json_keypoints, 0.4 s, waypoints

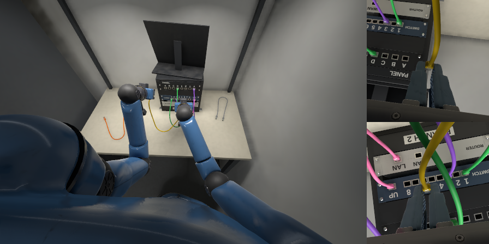R 632 202 167, 79 29 -54, -33 94 3, 11. L 560 361 266, 76 11 -64, -14 99 0, 11. Base. Camera 100 23 742, 56 19 -81, 32 -95 0
{"right": {"points": [537.4, 166.9, 231.6, 637.6, 187.5, 166.9, 627.3, 216.7, 167.7]}, "left": {"points": [468.0, 347.8, 342.1, 557.3, 376.4, 265.7, 561.8, 345.8, 265.7]}, "base": [0.0, 0.0, 0.000]}

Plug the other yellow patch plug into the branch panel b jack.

{"right": {"points": [562.3, 149.4, 196.6, 663.5, 189.7, 144.8, 651.6, 212.5, 145.5]}, "left": {"points": [468.1, 347.8, 342.1, 557.7, 373.8, 265.6, 561.4, 348.4, 265.6]}}
